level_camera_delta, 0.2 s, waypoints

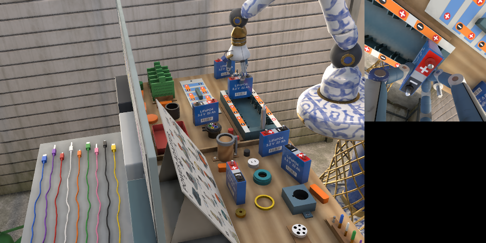R 198 719 1428, 3 100 -1, -26 2 97, 18, tips 0 -30 146, 3 8 143, -10 7 142. Base. Camera 838, -3 54 84, 100 5 0

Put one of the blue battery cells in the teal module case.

R500503499500500500486t500534481i496475489m501481494
